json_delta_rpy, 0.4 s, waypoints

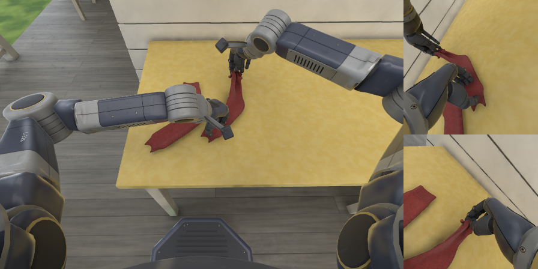R 627 -117 880, 3 1 -100, 98 18 3, 0, tips 12 55 117, 23 53 124, 4 61 127, -12 51 121, -28 54 109. L 435 -46 816, 1 0 -100, -76 65 -1, 38, tips 15 -20 124, 20 -73 125, 4 -73 125, -13 -74 122, -27 -75 109. Base. Head 0 58. Camera 102 0 1312, 53 0 -85, 0 -100 0

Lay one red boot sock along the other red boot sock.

{"right": {"position": {"x": 0.7, "y": 0.3, "z": 0.3}, "thumb": {"thumb_x": 7.9, "thumb_y": 20.4, "thumb_z": -13.2}, "index": {"index_x": -4.4, "index_y": -19.5, "index_z": -10.1}, "middle": {"middle_x": 0.6, "middle_y": -16.1, "middle_z": -8.0}, "ring": {"ring_x": 0.0, "ring_y": -0.1, "ring_z": 0.0}, "little": {"little_x": 0.1, "little_y": 0.9, "little_z": 0.0}}, "left": {"position": {"x": 1.5, "y": -1.1, "z": -3.2}, "rotation": {"roll": 0.0, "pitch": 0.1, "yaw": 0.0}, "grip": 0.00, "thumb": {"thumb_x": 4.0, "thumb_y": -40.2, "thumb_z": -15.0}, "index": {"index_x": 0.0, "index_y": 22.3, "index_z": -6.0}, "middle": {"middle_x": 0.0, "middle_y": 11.9, "middle_z": -3.5}, "ring": {"ring_x": 0.0, "ring_y": 7.0, "ring_z": 0.0}, "little": {"little_x": 0.0, "little_y": 6.6, "little_z": 0.0}}, "base": {"forward": 0.0, "left": 0.4, "turn_left": 0.0}, "head": {"pan": -0.1, "tilt": 0.0}}
